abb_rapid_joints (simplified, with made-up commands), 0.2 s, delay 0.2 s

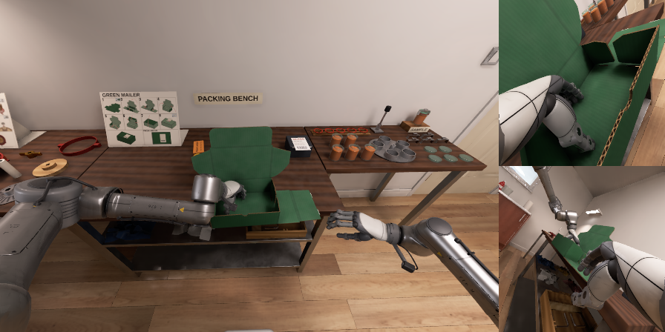R joints -10 50 3 107 127 -58 -80, 459 -321 789, 30 62 -73, 31 66 69, 46, tips 14 20 134, 25 82 135, 7 82 135, -12 82 131. L joints 60 46 -87 118 25 -60 74, 574 42 798, 2 0 -100, -87 50 -2, 85, tips 10 0 134, 25 -101 136, 6 -102 135, -12 -102 131. Torso joints 680. Base. Camera 135 -3 1387, 75 -2 -66, -3 -100 0
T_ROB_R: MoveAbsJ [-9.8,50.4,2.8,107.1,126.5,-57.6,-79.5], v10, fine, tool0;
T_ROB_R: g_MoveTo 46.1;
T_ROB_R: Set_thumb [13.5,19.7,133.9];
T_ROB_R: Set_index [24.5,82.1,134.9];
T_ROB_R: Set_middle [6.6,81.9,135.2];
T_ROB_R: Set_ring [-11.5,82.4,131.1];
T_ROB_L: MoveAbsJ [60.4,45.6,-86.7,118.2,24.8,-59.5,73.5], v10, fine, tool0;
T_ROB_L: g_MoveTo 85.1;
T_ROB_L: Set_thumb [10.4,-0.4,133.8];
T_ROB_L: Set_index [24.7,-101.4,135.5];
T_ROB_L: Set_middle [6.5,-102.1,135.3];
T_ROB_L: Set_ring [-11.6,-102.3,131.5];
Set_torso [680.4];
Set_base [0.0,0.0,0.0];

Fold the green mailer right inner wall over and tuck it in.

T_ROB_R: MoveAbsJ [-4.9,38.5,2.3,88.1,132.0,-69.4,-95.6], v400, fine, tool0;
T_ROB_R: g_MoveTo 69.2;
T_ROB_R: Set_thumb [11.3,8.3,133.9];
T_ROB_R: Set_index [24.5,93.7,135.1];
T_ROB_R: Set_middle [6.6,93.4,134.9];
T_ROB_R: Set_ring [-11.5,94.5,131.1];
T_ROB_L: MoveAbsJ [59.5,45.5,-87.1,117.3,24.4,-58.3,73.1], v30, fine, tool0;
T_ROB_L: g_MoveTo 70.3;
T_ROB_L: Set_thumb [11.4,-7.4,134.7];
T_ROB_L: Set_index [24.7,-101.5,135.5];
T_ROB_L: Set_middle [7.4,-101.5,137.0];
T_ROB_L: Set_ring [-11.7,-102.4,131.5];
